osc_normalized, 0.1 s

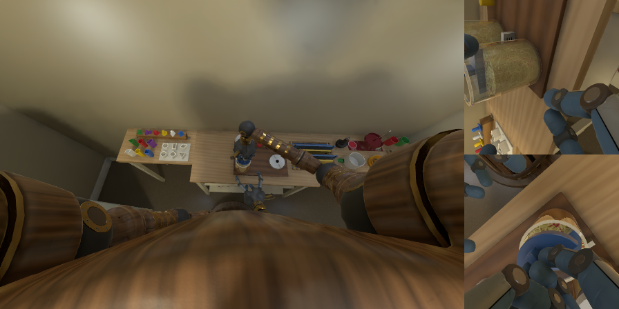R 454 -111 208, -18 0 -98, 98 -2 -18, 0, tips 0 33 118, 9 0 179, 0 -4 160, -18 0 182. L 308 -134 107, 76 11 -64, -35 -77 -54, 97, tips 0 17 179, 100 0 179, 0 -100 179, -17 0 179. Camera 93 -6 1131, 40 -3 -92, -8 -100 0

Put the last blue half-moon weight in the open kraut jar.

[-0.002, 0.003, -0.004, 0.000, 0.000, 0.000, 1.00, 0.000, 0.000, 0.000, 0.000, 0.000, 0.000, 0.000, 0.000, 0.000, 0.000, 0.000, 0.000, 0.000, 0.000, 0.000, 0.000, 0.000, 0.000, 0.00, 0.000, 0.000, 0.000, 0.000, 0.000, 0.000, 0.000, 0.000, 0.000, 0.000, 0.000, 0.000]
